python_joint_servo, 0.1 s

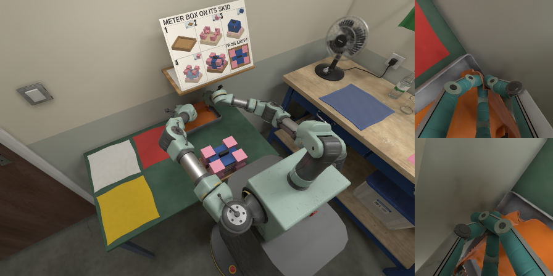R joints 73 13 -69 65 48 -75 -104, 787 -89 121, 78 0 -63, -63 1 -78, 17, tips 0 12 140, 0 -15 142, 22 6 134. L joints 96 11 -126 63 -136 45 71, 785 105 92, 75 0 -66, 66 0 75, 1, tips 0 7 148, 7 -6 148, -7 -6 148. Torso joints 323. Base. Camera -51 368 993, 51 -29 -81, -50 -87 0
right.servo_j([1.267, 0.230, -1.209, 1.133, 0.844, -1.308, -1.813])
right.gripper.move(0.017)
right.move_thumb(0.000, 0.012, 0.140)
right.move_index(0.000, -0.015, 0.142)
right.move_middle(0.022, 0.006, 0.134)
left.servo_j([1.678, 0.194, -2.193, 1.103, -2.371, 0.791, 1.245])
left.gripper.move(0.001)
left.move_thumb(0.000, 0.007, 0.148)
left.move_index(0.007, -0.006, 0.148)
left.move_middle(-0.007, -0.006, 0.148)
torso.move(0.323)
base.move(0.000, 0.000, 0.000)

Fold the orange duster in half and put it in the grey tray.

right.servo_j([1.265, 0.240, -1.207, 1.160, 0.868, -1.346, -1.805])
right.gripper.move(0.042)
right.move_thumb(0.000, 0.023, 0.130)
right.move_index(-0.030, -0.017, 0.118)
right.move_middle(0.025, -0.014, 0.122)
left.servo_j([1.687, 0.204, -2.195, 1.136, -2.378, 0.806, 1.255])
left.gripper.move(0.000)
left.move_thumb(0.000, -0.004, 0.142)
left.move_index(-0.005, 0.003, 0.140)
left.move_middle(0.006, 0.003, 0.140)
